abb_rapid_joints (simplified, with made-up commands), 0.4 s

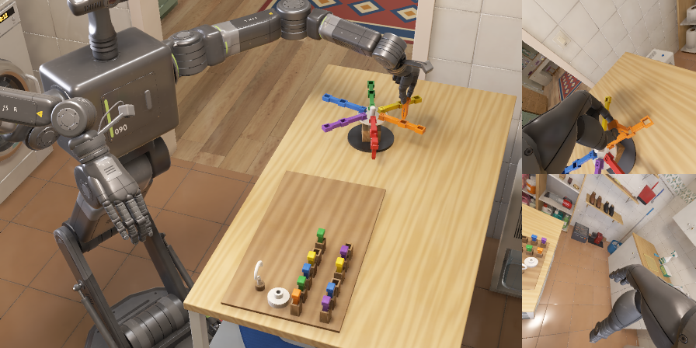R joints -14 135 31 114 106 -55 49, 432 -256 378, 0 0 -100, 100 0 0, 96, tips 15 -12 123, 21 106 124, 4 106 125, -13 107 122, -28 104 102. L joints 98 80 -98 75 55 -94 95, 378 698 186, 0 0 -100, 20 -98 0, 4, tips 16 -33 124, 16 -60 125, 7 -45 62, -10 -43 56, -22 -42 51. Torso joints 375. Base. Camera 1416 -774 1352, -58 51 -63, 68 73 -3
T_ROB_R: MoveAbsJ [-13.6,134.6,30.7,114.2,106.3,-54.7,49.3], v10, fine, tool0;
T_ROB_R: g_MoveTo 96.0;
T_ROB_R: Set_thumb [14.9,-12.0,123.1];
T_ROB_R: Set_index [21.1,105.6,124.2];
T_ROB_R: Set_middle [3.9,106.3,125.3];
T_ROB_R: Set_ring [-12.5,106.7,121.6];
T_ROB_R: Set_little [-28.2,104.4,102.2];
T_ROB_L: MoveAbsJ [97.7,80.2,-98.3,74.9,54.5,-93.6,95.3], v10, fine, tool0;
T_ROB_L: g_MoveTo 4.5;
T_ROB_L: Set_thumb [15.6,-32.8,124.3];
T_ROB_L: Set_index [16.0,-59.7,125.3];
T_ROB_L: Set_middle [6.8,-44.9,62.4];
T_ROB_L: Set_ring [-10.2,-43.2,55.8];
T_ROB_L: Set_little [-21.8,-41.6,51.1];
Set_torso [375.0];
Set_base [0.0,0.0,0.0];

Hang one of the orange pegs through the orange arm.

T_ROB_R: MoveAbsJ [-13.6,134.6,30.7,114.2,106.3,-54.7,49.4], v10, fine, tool0;
T_ROB_L: MoveAbsJ [94.8,79.8,-99.4,76.1,53.2,-92.0,99.1], v50, fine, tool0;
T_ROB_L: g_MoveTo 0.0;
T_ROB_L: Set_thumb [17.0,-44.9,120.9];
T_ROB_L: Set_index [17.9,-47.6,121.2];
T_ROB_L: Set_middle [6.7,-44.3,62.6];
T_ROB_L: Set_ring [-10.5,-42.7,56.0];
T_ROB_L: Set_little [-21.4,-41.6,51.1];
Set_base [-0.1,0.1,0.0];
